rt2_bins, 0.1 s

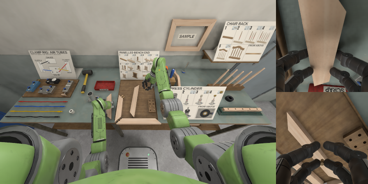R 615 -75 145, -5 27 -96, -63 -76 -18, 4, tips 19 -10 146, 18 10 146, -18 10 147, -18 -11 147. L 496 269 28, 45 7 -89, -16 99 -1, 39, tips 19 27 146, 18 -28 146, -18 -23 146, -18 23 146. Base. Head 0 54. Camera 107 1 779, 58 0 -81, 0 -100 0

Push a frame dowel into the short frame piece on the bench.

0 128 128 128 128 128 128 247 128 128 128 128 128 128 128 128 128 128 129 127 128 128 128 128 128 128 173 128 128 128 128 128 128 128 127 128 128 129 128 128 128 128 128 128
